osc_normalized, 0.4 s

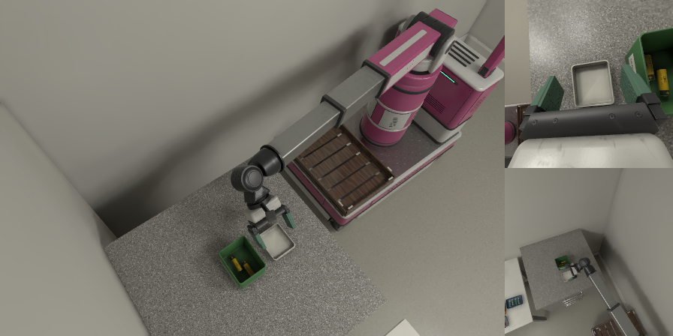R 920 309 65, 0 77 -64, 100 0 1, 94. Camera 1208 588 1145, -29 -40 -87, -81 58 1

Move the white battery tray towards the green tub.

[0.000, -0.381, 0.372, 0.000, 0.000, 0.000, -1.00]
